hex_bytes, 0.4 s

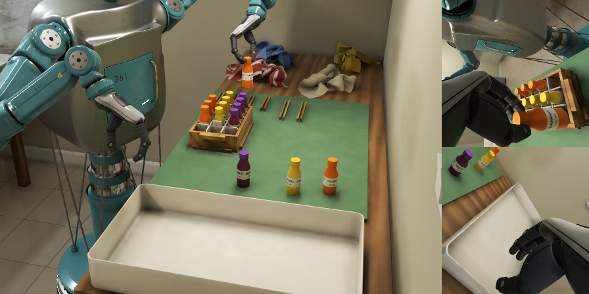R -212 559 1059, -8 97 -25, 96 0 -29, 42, tips 15 18 124, 21 75 126, 4 75 126. L 85 538 1683, 21 87 -45, 91 -1 41, 18, tips 14 -28 124, 22 -61 126, 4 -60 125. Base. Camera 1560, 0 46 89, 100 0 0

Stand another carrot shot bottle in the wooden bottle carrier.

8008008008008008008F380080080080080080080080080083243273C98D7EEAB1F8680D7FF8027FF80F7FC800800800800800800
